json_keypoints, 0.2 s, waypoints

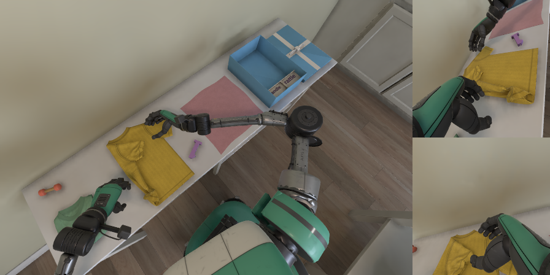R 642 -147 77, 30 82 -49, 94 -35 1, 50, tips 15 14 124, 21 79 125, 4 79 125, -12 79 122, -28 81 109. L 520 85 78, 0 -1 -100, -65 76 -1, 44, tips 15 -17 124, 21 -76 125, 4 -76 125, -13 -76 122, -27 -79 110. Base. Camera 297 -85 759, 23 -25 -94, -74 -68 1
{"right": {"points": [605.4, -244.6, 136.1, 609.1, -134.5, 77.2, 674.6, -158.6, 77.6], "thumb": [14.5, 14.4, 124.4], "index": [21.2, 79.1, 125.4], "middle": [3.7, 79.4, 125.3], "ring": [-12.5, 79.2, 122.0], "little": [-27.9, 81.2, 109.5]}, "left": {"points": [519.8, 86.2, 197.8, 499.4, 108.9, 77.4, 540.8, 60.1, 78.2], "thumb": [14.6, -17.2, 124.4], "index": [21.3, -76.4, 125.1], "middle": [3.7, -76.0, 125.3], "ring": [-12.9, -76.4, 121.7], "little": [-27.5, -78.8, 109.5]}, "base": [0.0, 0.0, 0.000]}

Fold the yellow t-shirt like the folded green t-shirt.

{"right": {"points": [605.8, -244.1, 136.0, 609.6, -134.0, 77.0, 675.1, -158.1, 77.5], "thumb": [14.6, 14.8, 124.4], "index": [21.1, 78.5, 125.4], "middle": [3.8, 78.9, 125.2], "ring": [-12.5, 78.9, 122.1], "little": [-27.9, 80.9, 109.4]}, "left": {"points": [520.1, 86.9, 197.5, 499.6, 109.6, 77.1, 541.1, 60.6, 77.9], "thumb": [14.7, -17.0, 124.4], "index": [21.3, -76.5, 125.1], "middle": [3.7, -76.1, 125.2], "ring": [-12.9, -76.5, 121.7], "little": [-27.5, -78.9, 109.5]}, "base": [2.4, 46.5, -0.106]}
